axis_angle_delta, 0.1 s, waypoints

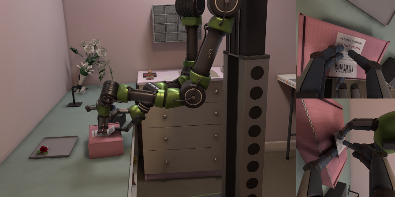R 526 1 113, 95 2 -31, 31 0 95, 35, tips 0 -28 146, 12 24 147, -12 24 147. L 591 14 92, 20 -13 -97, 18 -97 17, 9, tips 0 14 145, 12 -12 146, -12 -12 146. Base. Camera 552 1369 614, -14 -95 -27, -99 15 -5

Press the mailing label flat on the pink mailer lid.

right position: -0.6 0.0 -0.1; rotation: -0.19 0.98 -0.04 1.2; gripper: 2.0; thumb: 0.0 0.5 -0.1; index: 0.0 0.0 0.0
left position: 0.0 0.0 -0.6; rotation: -0.03 -0.99 -0.12 0.2; gripper: 1.3; thumb: 0.0 0.1 0.0; index: 0.0 0.0 0.0; middle: 0.0 -0.9 0.4
